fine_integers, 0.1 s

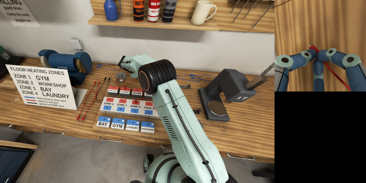R 634 274 53, 40 -34 -85, -66 54 -52, 5, tips 0 -16 148, 9 -2 143, -6 0 141. Base. Camera 41 219 675, 57 7 -82, 13 -99 0
63391,27389,5330,-11980,25592,-7312,522,0,-1639,14806,891,-195,14264,-630,-47,14075,0,0,0

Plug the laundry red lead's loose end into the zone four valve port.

61979,27279,7266,-11815,26095,-6843,313,0,-1103,14678,-667,-233,13488,972,-460,12875,-5,19,0
